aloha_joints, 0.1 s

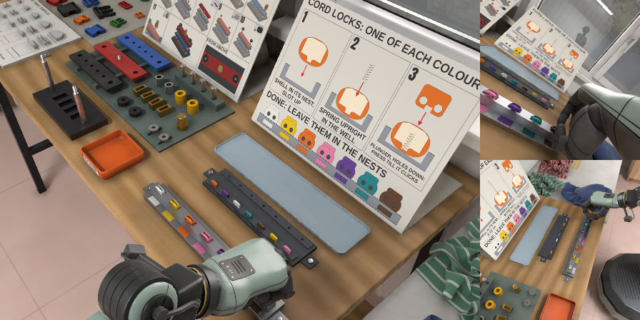R joints 2 -12 130 -22 -68 24, 527 -82 43, 27 -14 -95, 84 -44 31, 0, tips 22 47 129, 25 64 131, 8 53 83, -13 50 73. Torso joints 585. Base. Camera 162 -255 713, 62 36 -70, 49 -87 -1
[0.043, -0.205, 2.275, -0.387, -1.186, 0.416, 0.00, 0.022, 0.047, 0.129, 0.025, 0.064, 0.131, 0.008, 0.053, 0.083, -0.013, 0.050, 0.073, 0.585, 0.000, 0.000, 0.000]

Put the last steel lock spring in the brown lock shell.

[0.043, -0.209, 2.277, -0.387, -1.184, 0.416, 0.00, 0.022, 0.049, 0.128, 0.025, 0.062, 0.130, 0.008, 0.052, 0.083, -0.013, 0.049, 0.074, 0.585, 0.000, 0.000, 0.000]
